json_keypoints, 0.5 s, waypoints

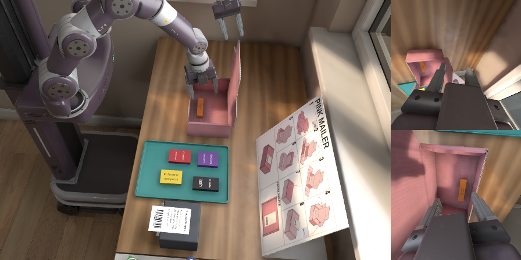R 493 -52 864, 17 1 -99, -95 -26 -17, 75. L 592 156 961, 34 -31 -89, 93 -2 37, 48. Base. Camera 472 -904 1766, 0 60 -80, 100 5 4
{"right": {"points": [472.4, -53.0, 981.9, 537.8, -39.6, 871.5, 447.8, -64.2, 855.7]}, "left": {"points": [550.8, 193.9, 1067.4, 623.5, 155.6, 973.6, 560.1, 156.8, 948.7]}, "base": [0.0, 0.0, 0.000]}

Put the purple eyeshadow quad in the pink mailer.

{"right": {"points": [485.5, -150.9, 974.1, 536.7, -115.2, 861.3, 474.7, -185.9, 850.4]}, "left": {"points": [551.1, 193.6, 1067.3, 623.8, 155.5, 973.4, 560.4, 156.8, 948.5]}, "base": [0.1, 0.0, 0.000]}
